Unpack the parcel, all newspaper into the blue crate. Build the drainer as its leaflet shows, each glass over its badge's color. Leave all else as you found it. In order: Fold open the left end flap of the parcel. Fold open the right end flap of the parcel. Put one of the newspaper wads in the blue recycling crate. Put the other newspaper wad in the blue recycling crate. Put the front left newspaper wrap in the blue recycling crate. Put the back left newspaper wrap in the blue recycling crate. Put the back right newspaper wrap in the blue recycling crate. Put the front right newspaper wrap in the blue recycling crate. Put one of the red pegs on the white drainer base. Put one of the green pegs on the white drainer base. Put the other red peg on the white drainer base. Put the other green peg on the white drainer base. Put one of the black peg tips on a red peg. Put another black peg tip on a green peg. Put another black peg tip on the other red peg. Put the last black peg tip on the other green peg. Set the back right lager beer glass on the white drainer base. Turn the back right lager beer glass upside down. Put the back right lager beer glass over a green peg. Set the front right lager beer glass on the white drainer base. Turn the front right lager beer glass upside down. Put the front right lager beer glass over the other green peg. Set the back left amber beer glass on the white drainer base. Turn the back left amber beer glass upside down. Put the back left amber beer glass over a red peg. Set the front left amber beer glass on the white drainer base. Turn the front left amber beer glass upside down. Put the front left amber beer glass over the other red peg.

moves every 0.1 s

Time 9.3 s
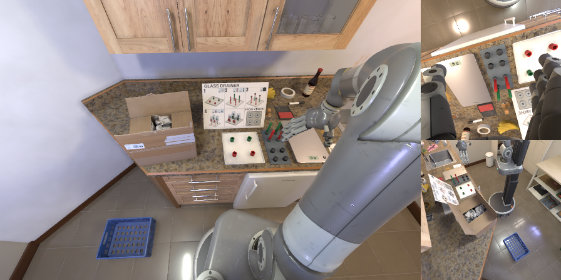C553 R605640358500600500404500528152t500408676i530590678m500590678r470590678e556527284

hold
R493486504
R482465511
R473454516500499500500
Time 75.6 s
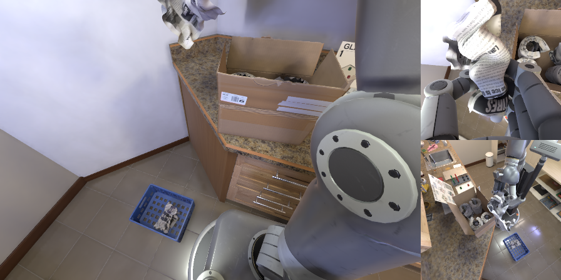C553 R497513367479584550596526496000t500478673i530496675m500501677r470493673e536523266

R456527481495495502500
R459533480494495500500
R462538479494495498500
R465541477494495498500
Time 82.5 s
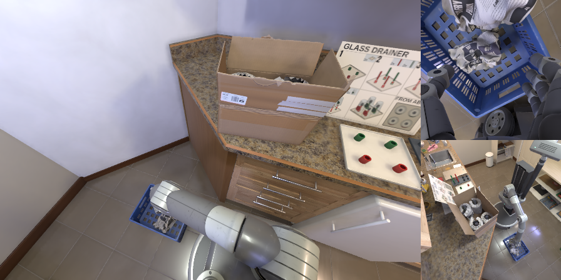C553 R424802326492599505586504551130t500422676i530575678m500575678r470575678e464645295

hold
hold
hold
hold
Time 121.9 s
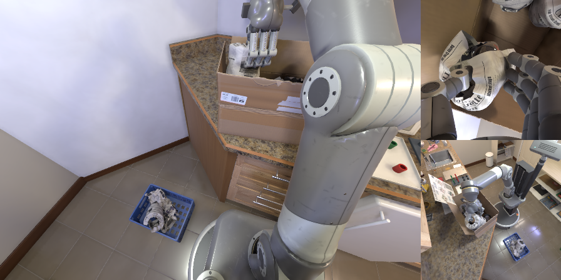C553 R537569397498599514515514402052t500461676i530536678m500537678r470536678e546531294

Rt500505500i500495500m500496500r500495500
Rt500505500i500495500m500496500r500495500
Rt500505500i500495500m500496500r500495500
Rt500505500i500495500m500496500r500495500
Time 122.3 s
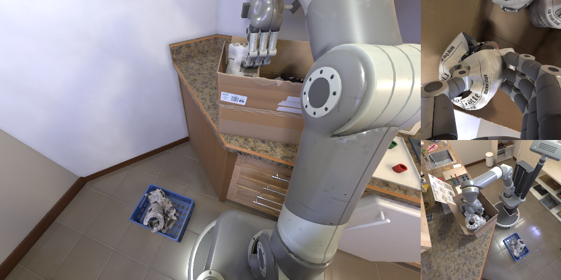C553 R537569397498599514515514402042t500467676i530530678m500532678r470530678e546531294

Rt500505500i500495500m500496500r500495500
Rt500505500i500495500m500496500r500495500
Rt500505500i500496500m500496500r500495500
Rt500505500i500496500m500496500r500495500
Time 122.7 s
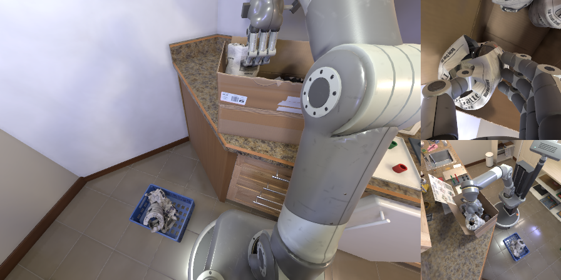C553 R537569397498599514515514402032t500472676i530525678m500527678r470525678e546531294

Rt500505500i500496500m500496500r500495500
Rt500505500i500496500m500496500r500495500
Rt500505500i500496500m500496500r500495500
Rt500505500i500496500m500496500r500495500
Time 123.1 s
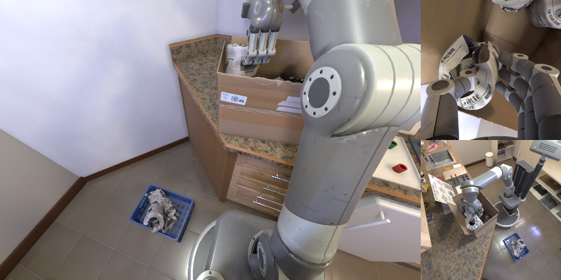C553 R537569397498599514515514402022t500478676i530520678m500523678r470519678e546531294

Rt500505500i500496500m500496500r500495500
Rt500505500i500496500m500496500r500495500
Rt500505500i500496500m500496500r500495500
Rt500505500i500496500m500496500r500495500
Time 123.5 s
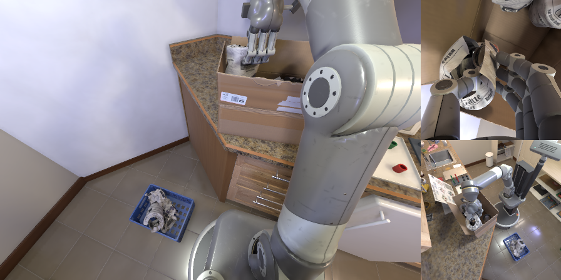C553 R537569397498599514515514402012t500483676i530516678m500519678r470514678e546531294

Rt500505500i500495500m500496500r500495500
Rt500505500i500495500m500496500r500494500
Rt500505500i500495500m500496500r500494500
Rt500505500i500495500m500496500r500494500
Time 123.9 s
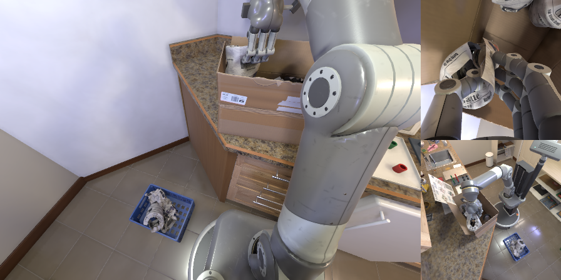C553 R537569397498599514515514402003t500488676i530510678m500514678r470507679e546531294

Rt500505500i500495500m500496500r500494499
Rt500505500i500495500m500496500
Rt500505500i500495500m500495500
Ri500496500m500495500
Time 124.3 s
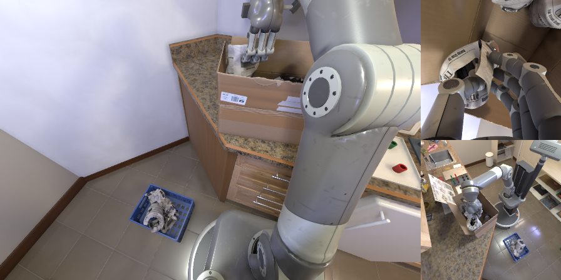C553 R537569397498599514515514402000t500491677i530505678m500512679r470504678e546531294

Rt500502499m500494499r500499500
Rt500505497i500498499m500496498r500498499
Rt500513494i500495498m500492497r500494498
Rt500520490i500491496m500489495r500491496
Rt500523488i500491495m500487494r500490495
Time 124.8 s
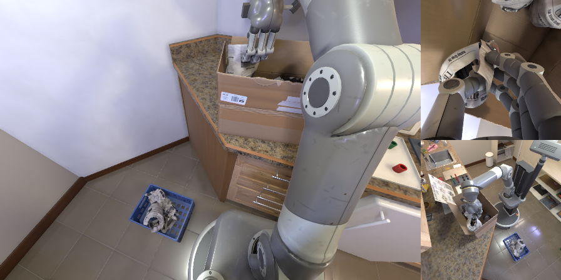C553 R537569397498599514515514402000t500492676i530500677m500512679r470501677e546531294

Rm500487495r500492496
R500500499t500520489i500497498
Ri500499500m500485495
hold
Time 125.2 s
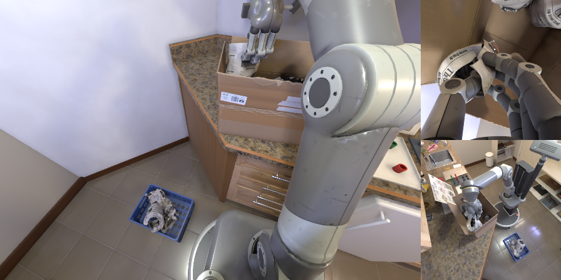C553 R537569397498599514515514402000t500494676i530494674m500514679r470495674e546531294

R501500499
hold
hold
hold
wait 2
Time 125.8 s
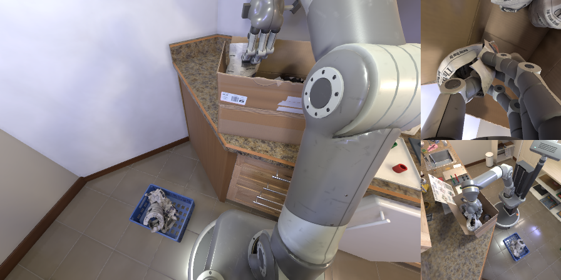C553 R538569396498599514515514402000t500494676i530494674m500514679r470494674e546530293

R499489501
R499478501
R499471498501500500500
R499467494503500500500
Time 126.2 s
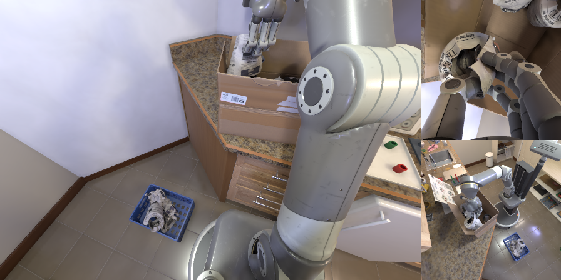C553 R537561396498599514515514402000t500494676i530494674m500514679r470494674e545532296

R498461489505500500500
R497458486506500500500
R498456485508496499500
R500455485510491497500
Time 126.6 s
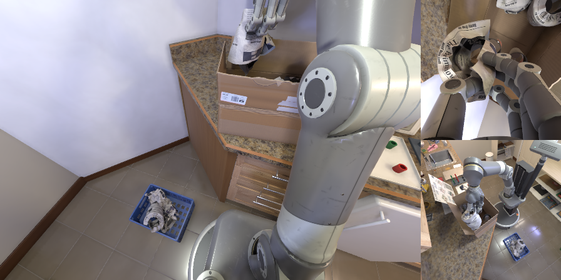C553 R536542391498597524517524404000t500495676i530494674m500514679r470493673e544530293

R503453483513486495500
R505452483516481493500
R506451482517479492500
R506454483516480492500
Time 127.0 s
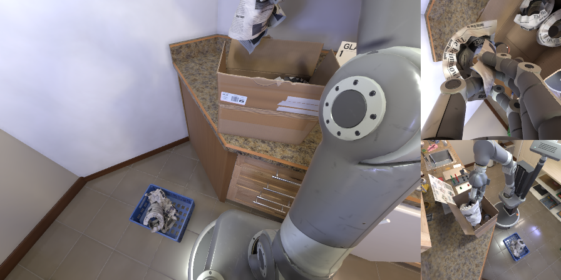C553 R538521384498589545544541420000t500495675i530494674m500514679r470493673e545525280

R504472491510488495500
R501491498
hold
hold
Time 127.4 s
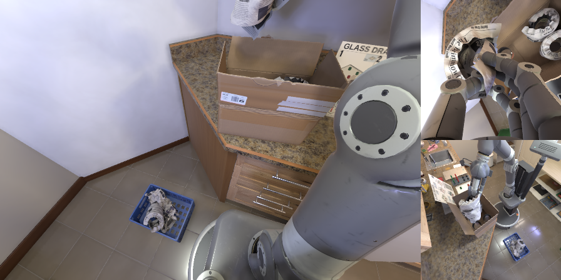C553 R539513382497585552554545429000t500495675i530494674m500514679r470493673e546524276

hold
hold
hold
hold
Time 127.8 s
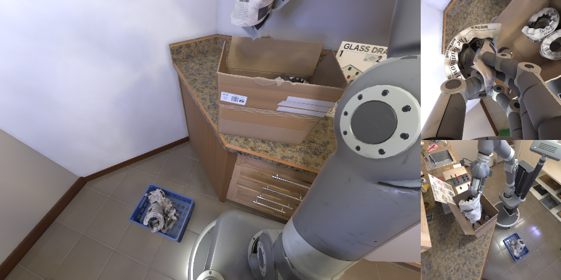C553 R539513382497585552554546429000t500495675i530494674m500514679r470493673e546524276

hold
hold
hold
hold
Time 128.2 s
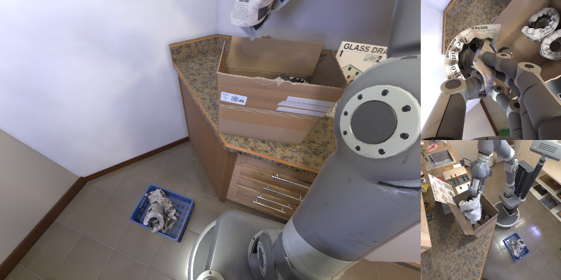C553 R539513382497585552554546429000t500495675i530494674m500514679r470493673e546524276

hold
hold
hold
hold
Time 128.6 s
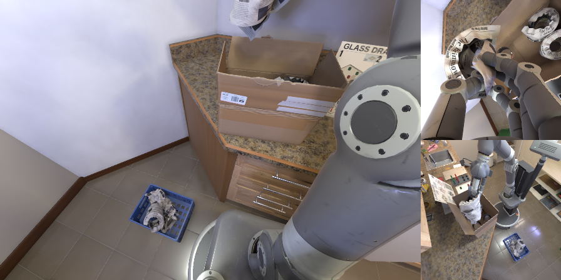C553 R539513382497585552554546429000t500495675i530494674m500514679r470493673e546524276

hold
hold
hold
hold
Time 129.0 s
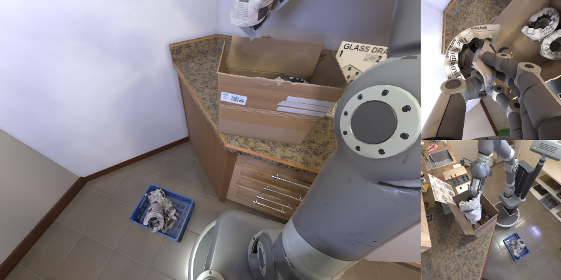C553 R539513382497585552554546429000t500495675i530494674m500514679r470493673e546524276

hold
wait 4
R476493493502500503500
R452487485502500507500
R440489481501498507500
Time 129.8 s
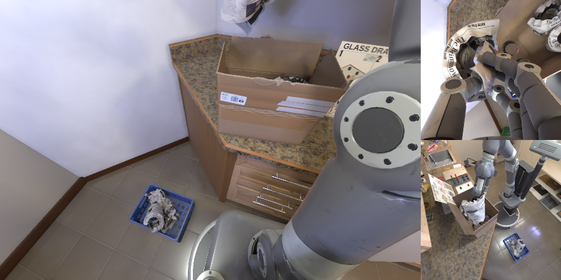C553 R529510379493584554551549430000t500495675i530494674m500514679r470493673e544524274

R440497483499495505500
R443504484497493504500
R444509482497492505500
R448516481497493505500
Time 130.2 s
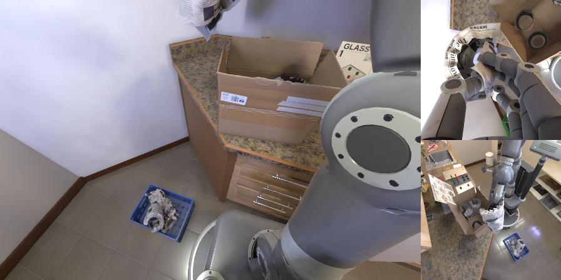C553 R503512371482585550554551433000t500496675i530494674m500514679r470493673e541523271

R453522480496493503500
R457530480495493501500
R460536480495494499500
R464540479495494498500
